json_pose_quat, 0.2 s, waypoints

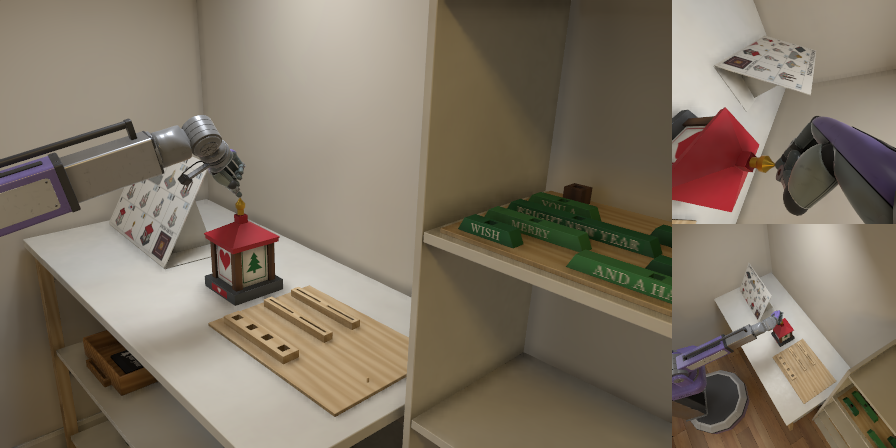R 769 158 1048, 60 1 -80, 0 100 0, 0, tips 21 45 80, 18 50 119, 6 37 89, -9 31 78, -20 32 71. Base. Camera 371 -1199 1494, 41 84 -35, 90 -43 1
{"arm": {"position": [0.769, 0.158, 1.048], "rotation": [0.315, -0.001, 0.949, 0.003], "gripper": 0.000, "thumb": [0.021, 0.045, 0.080], "index": [0.018, 0.050, 0.119], "middle": [0.006, 0.037, 0.089], "ring": [-0.009, 0.031, 0.078], "little": [-0.020, 0.032, 0.071]}, "base": [0.000, 0.000, 0.000]}

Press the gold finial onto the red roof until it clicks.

{"arm": {"position": [0.770, 0.158, 1.043], "index": [0.017, 0.050, 0.119], "middle": [0.006, 0.036, 0.087], "little": [-0.019, 0.032, 0.071]}}
